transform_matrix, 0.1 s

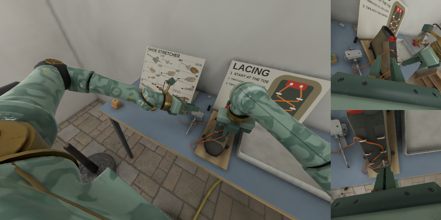R 505 -18 145, 12 -5 -99, 11 -99 7, 3. L 523 143 192, 61 -70 -37, -59 -72 38, 24. Base. Camera 135 43 573, 58 37 -72, 54 -84 0
right matrix: 0.987 0.109 0.121 0.505 0.116 -0.992 -0.054 -0.018 0.114 0.067 -0.991 0.145; gripper: 0.003
left matrix: 0.531 -0.587 0.611 0.523 0.012 -0.716 -0.698 0.143 0.847 0.378 -0.373 0.192; gripper: 0.024
base: 0.000 0.000 0.000

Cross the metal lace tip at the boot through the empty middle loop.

right matrix: 0.984 0.126 0.126 0.506 0.134 -0.989 -0.059 -0.009 0.118 0.075 -0.990 0.144; gripper: 0.000
left matrix: 0.531 -0.587 0.611 0.523 0.012 -0.716 -0.698 0.143 0.847 0.378 -0.372 0.192
